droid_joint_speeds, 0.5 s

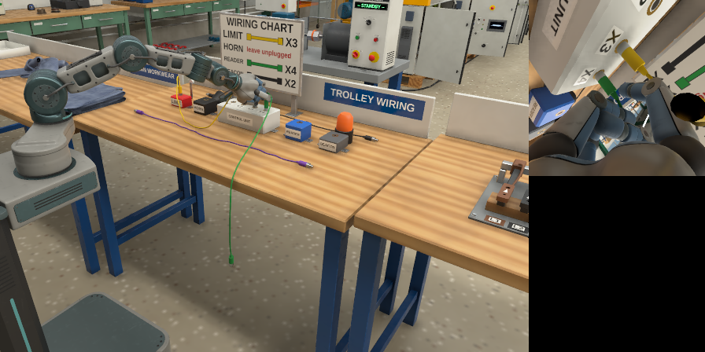R joints -46 79 62 54 -18 6 -8, 842 -199 977, 84 -20 -50, 48 -12 87, 0, tips 0 22 128, 18 0 158, 0 -18 95, -18 0 158. Torso joints 595. Base. Camera -477 -1098 1468, 73 50 -46, 57 -82 0

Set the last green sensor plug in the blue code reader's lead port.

[-0.53, 0.77, -0.46, 0.65, -0.17, -0.11, -0.17, 1.00, 0.000, 0.000, 0.000, 0.000, 0.000, 0.000, 0.000, 0.000, 0.000, 0.000, 0.000, 0.000, 0.000, 0.000, 0.000, 0.000]
